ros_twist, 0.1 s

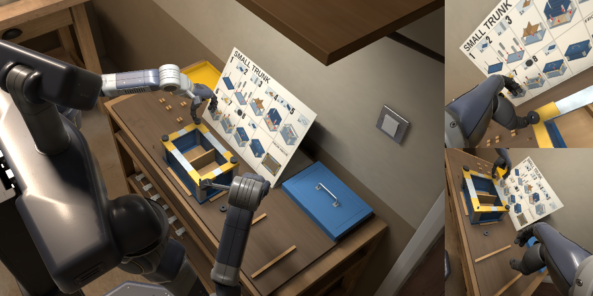R 412 -147 218, 0 0 -100, 77 63 0, 34, tips 15 22 124, 23 71 126, 7 72 125, -10 40 66, -21 39 59. L 557 275 141, 0 0 -100, -100 -7 0, 56, tips 12 -9 124, 24 -80 126, 6 -80 125, -10 -40 66, -21 -39 60. Base. Camera -33 -646 1222, 38 53 -76, 81 -59 0

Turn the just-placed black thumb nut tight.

right_twist: {linear: {x: 0.000, y: 0.000, z: 0.000}, angular: {x: 0.00, y: 0.00, z: 0.00}}
right_gripper: {position: 0.034}
right_thumb: {thumb_x: 0.000, thumb_y: 0.000, thumb_z: 0.000}
right_index: {index_x: 0.000, index_y: 0.000, index_z: 0.000}
right_middle: {middle_x: 0.000, middle_y: 0.000, middle_z: 0.000}
right_ring: {ring_x: 0.000, ring_y: 0.000, ring_z: 0.000}
right_little: {little_x: 0.000, little_y: 0.000, little_z: 0.000}
left_twist: {linear: {x: 0.032, y: -0.046, z: -0.001}, angular: {x: -0.02, y: -0.01, z: 0.12}}
left_gripper: {position: 0.050}
left_thumb: {thumb_x: 0.000, thumb_y: 0.000, thumb_z: 0.000}
left_index: {index_x: 0.000, index_y: 0.000, index_z: 0.000}
left_middle: {middle_x: 0.000, middle_y: 0.000, middle_z: 0.000}
left_ring: {ring_x: 0.000, ring_y: 0.000, ring_z: 0.000}
left_little: {little_x: 0.000, little_y: 0.000, little_z: 0.000}
cmd_vel: {linear: {x: 0.000, y: 0.000}, angular: {z: 0.00}}
